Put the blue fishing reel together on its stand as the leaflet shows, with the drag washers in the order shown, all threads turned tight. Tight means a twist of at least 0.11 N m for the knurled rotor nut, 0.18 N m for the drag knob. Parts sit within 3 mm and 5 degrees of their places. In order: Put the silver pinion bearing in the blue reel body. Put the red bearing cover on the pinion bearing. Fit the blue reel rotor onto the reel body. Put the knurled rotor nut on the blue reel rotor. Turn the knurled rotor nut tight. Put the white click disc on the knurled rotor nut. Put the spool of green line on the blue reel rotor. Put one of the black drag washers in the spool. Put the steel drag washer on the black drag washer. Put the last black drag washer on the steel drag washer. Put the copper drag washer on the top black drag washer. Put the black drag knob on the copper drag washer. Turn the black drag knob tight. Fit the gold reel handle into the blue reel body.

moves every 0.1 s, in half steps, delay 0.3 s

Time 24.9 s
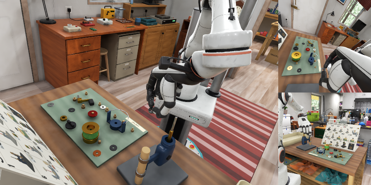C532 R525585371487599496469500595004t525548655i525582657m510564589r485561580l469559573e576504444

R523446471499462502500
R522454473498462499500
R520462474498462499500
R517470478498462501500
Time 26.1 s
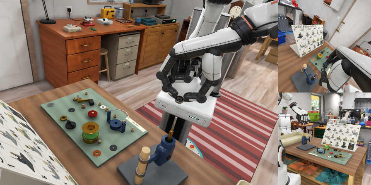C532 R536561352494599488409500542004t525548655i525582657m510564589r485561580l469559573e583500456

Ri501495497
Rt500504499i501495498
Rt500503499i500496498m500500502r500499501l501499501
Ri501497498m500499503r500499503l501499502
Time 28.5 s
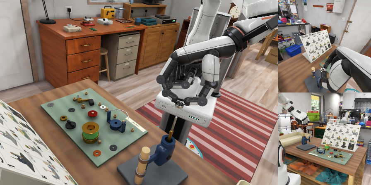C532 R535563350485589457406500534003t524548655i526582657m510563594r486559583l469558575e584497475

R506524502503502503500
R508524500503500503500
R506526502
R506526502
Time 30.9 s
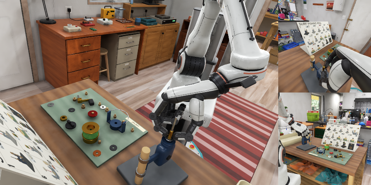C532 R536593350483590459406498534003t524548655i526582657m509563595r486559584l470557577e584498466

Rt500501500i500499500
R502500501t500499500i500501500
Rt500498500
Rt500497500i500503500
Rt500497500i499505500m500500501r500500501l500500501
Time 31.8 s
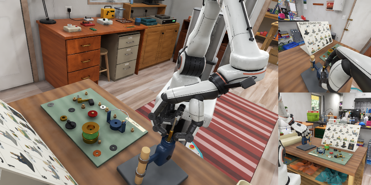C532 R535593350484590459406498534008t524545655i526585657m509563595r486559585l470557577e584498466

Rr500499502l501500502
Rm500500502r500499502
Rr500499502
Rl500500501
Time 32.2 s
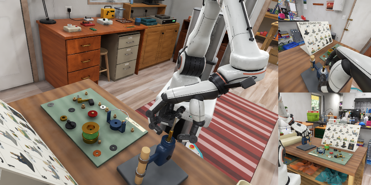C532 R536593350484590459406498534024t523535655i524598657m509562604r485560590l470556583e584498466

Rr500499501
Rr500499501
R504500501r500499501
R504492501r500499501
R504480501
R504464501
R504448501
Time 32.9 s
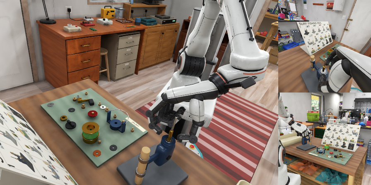C532 R536593350484590459406498534024t523535655i524598657m509562605r486558593l470555585e584498466

R504430501
R503416503
R498412508502502501500
R488420515502504499500
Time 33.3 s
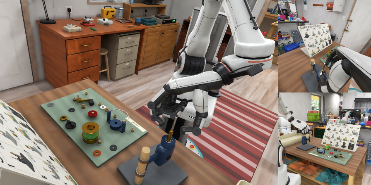C532 R536584350483590459406498534024t523535655i524598657m509562605r486557594l470555585e584498469

R466468534505512495500
R444520551508520494500
R432548560508524494500
R431550562508524494500
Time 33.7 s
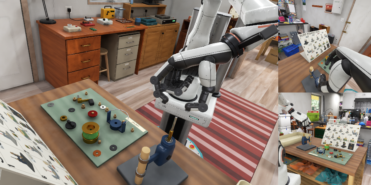C532 R533566352484590461407499537024t523535655i524598657m509562605r486557594l470555585e584497474

R433548562510522494500
R431548564510524494500
R433548562510524494500
R432548564510524494500
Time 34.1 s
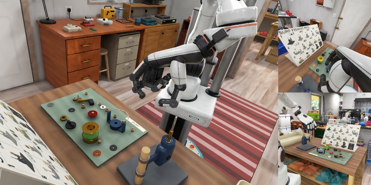C532 R518575365483594469414502551024t523535655i524598657m509562605r486557594l470555585e583497474

R431548562510524494500
R431546562510522494500
R431546562512522495500
R431548564512524495500
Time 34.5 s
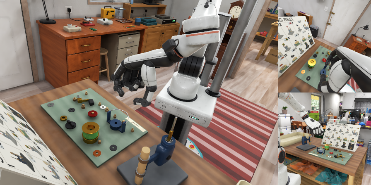C532 R503586379484596478424503565024t523535655i524598657m509562605r486557594l470555585e582497471

R431548562510524494500
R434548559510522494500
R445548549509518496500
R458550538507516498500
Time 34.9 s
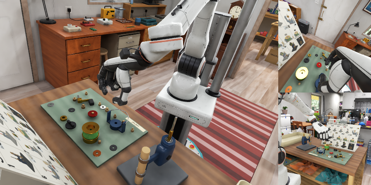C532 R487596393487598487437502577024t523535655i524598657m509562605r486557594l470555585e576498465

R477546525504510499500
R490538512
R500522506
hold
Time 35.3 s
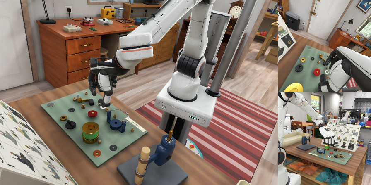C532 R476606403491599493447501585024t523535655i524598657m509562605r486557594l470555585e568501458

hold
hold
hold
R501512498
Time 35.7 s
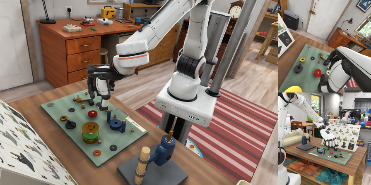C532 R476610404490599494447500585024t523535655i524598657m509562605r486557594l470555585e566502456

R497524497
R495536496
R495540496499500502500
R498540499
R500536500
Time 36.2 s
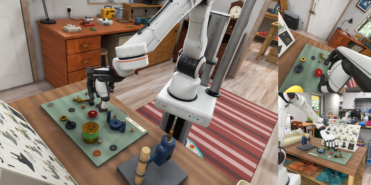C532 R475613403490599494447500585024t523535655i524598657m509562605r486557594l470555585e565502454

R502526501
R502518501
hold
hold
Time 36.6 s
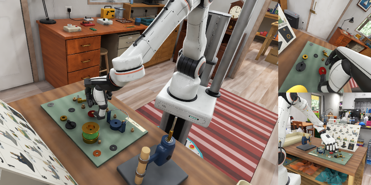C532 R474621402490599494447499585024t523535655i524598657m509562605r486557594l470555585e562504451

R504500501
hold
hold
hold
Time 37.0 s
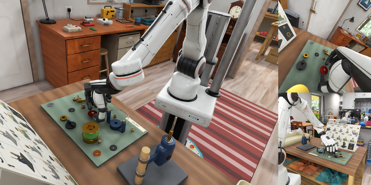C532 R473623402489599494447499585024t523535655i524598657m509562605r486557594l470555585e561505450

Rt501506500i501495500
hold
Ri501495500
Ri500495500
Ri500495500
Rt500497500i500499500
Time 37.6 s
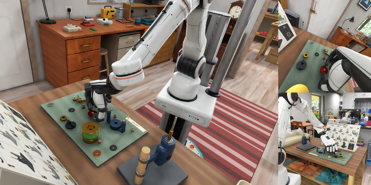C532 R474624402489599494447500585017t524540655i525594657m509562605r486557594l470555585e561505450

Rt500500499i500498499m500500499r500500499l501500499
Rt500502498i500498498m500500496r500501496l501501497
Rt501505498i501495498m500499495r500500496l501501496
Ri501495499m500500495r500500496l501501496
Rt501506499i501494499m500500495r500500496l501501496
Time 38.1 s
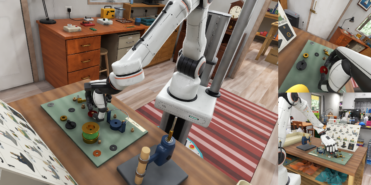C532 R474623402489599494447500585016t524539655i525591657m509562605r486557593l470555585e561505450

Ri501494498m500500496r500501496
Rt501507498m500500496r500501496l500501497
R504496501m500500496r500501496l500501497
R504484501m500500496r500501496l500501497
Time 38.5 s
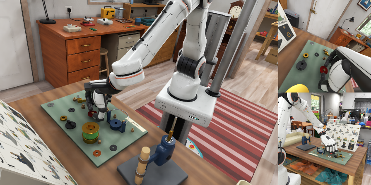C532 R474623402489599494447500585015t524539654i525590656m509562599r486557588l470557579e561505450

R504468501m500500496r500501496l500501497
R504452499
R512440493500498500500m500502498r499502498l500501498
R528432481500492500500
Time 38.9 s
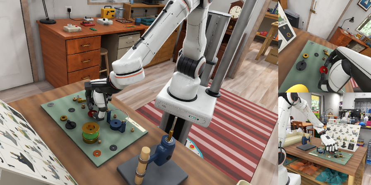C532 R474622402489599494447500585015t524540655i525590656m509562593r486558583l470558575e562504451

R544432467500486500500
R556432455500482500500
R564434449500480500500
R566434448501480498500
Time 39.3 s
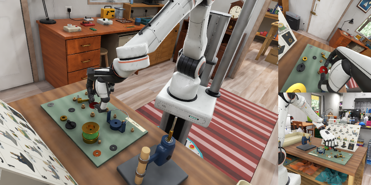C532 R476609400489599493445500584016t525540655i525590656m509563590r486560580l469559573e567502455

R566434448501480498500
R566434448500480500500
R568436448498480499500
R569436446499480498500
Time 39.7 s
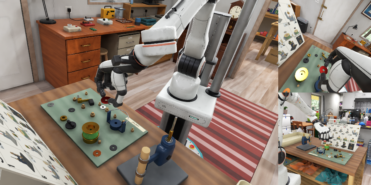C532 R489595390490599492434499575016t525540655i525590656m509564590r486560580l469559573e574499460

R567438446501480498500
R569440444501482498500
R572444443499482498500
R574452442499480498500
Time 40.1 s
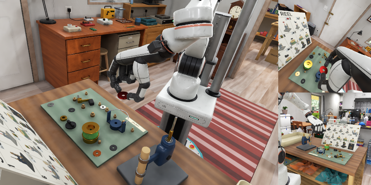C532 R502580378491599491424499564016t525540655i525590656m509564590r486560580l469559573e578498463

R575466440499478498500
R577480438499476498500
R571492445500480500500
R561500452500486500500
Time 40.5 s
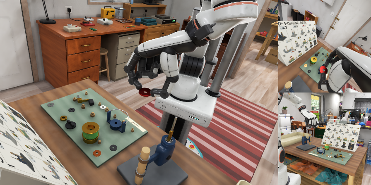C532 R517567365493599490415499553016t525540655i525590656m509564590r486560580l469559573e580499461

R548508461498488499500
R534512474499490498500
R520510487499492498500
R510506494
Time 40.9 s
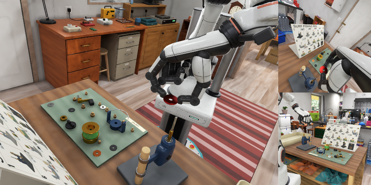C532 R532564353494599490409499541016t525540655i525590656m509564590r486560580l469559573e582500456

hold
R504500501498500499500
hold
hold
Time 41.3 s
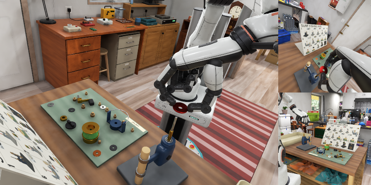C532 R536566349495599489407499536016t525540655i525590656m509564590r486560580l469559573e583500455

hold
R503508503495500503500
R501516504490500508500
R502520507488500507500
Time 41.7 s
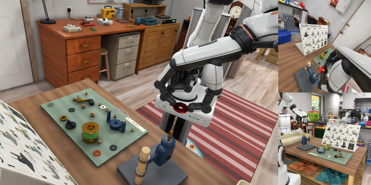C532 R536566349496599488407500536016t525540655i525590656m509564590r486560580l469559573e583500455

R503520505488500505500
R503520505
R503520503498500501500
R504518501
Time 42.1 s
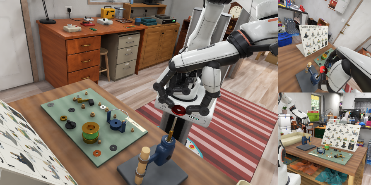C532 R536568349492598483407499535016t525540655i525590656m509564590r486560580l469559573e583499459

R504518501
R504520501
R504524501
R504528501
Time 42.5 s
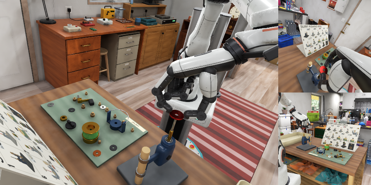C532 R535572349491597479407499535016t525540655i525590656m509564590r486560580l469559573e583499460

R504528501
R503530503
R503530503
R504530501
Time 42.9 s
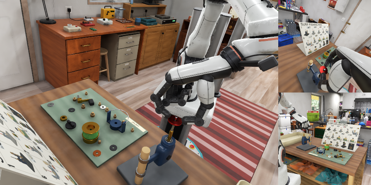C532 R535577349491597479406499535016t525540655i525590656m509564590r486560580l469559573e583499459

R504530501
R503532503
R504530501
R504528501
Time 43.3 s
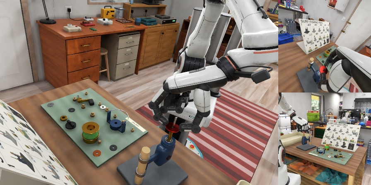C532 R535584349491597479406499535016t525540655i525590656m509564590r486560580l469559573e583499458

R504526501
R503520503
R504516501
R504510501
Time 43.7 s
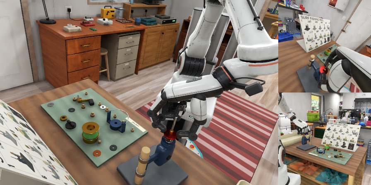C532 R535590349491597479406499535015t525540655i525589656m509564590r486560580l469559573e583500457

hold
hold
hold
Rt500504499i500497499m500500499
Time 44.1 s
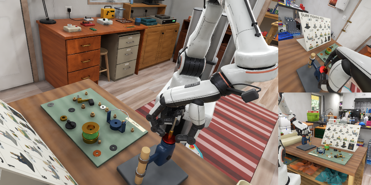C532 R536594349491597479406499535015t525540655i525589656m509564590r486560580l469559573e583500456

Rt499500500i500499500m500500501
Rt500499500i500501500m500500501
Rt500498500i500502500m500500501
Rt500497500i500503500m500500499
Rt499495500i499506500m500499502r500499502l500499502
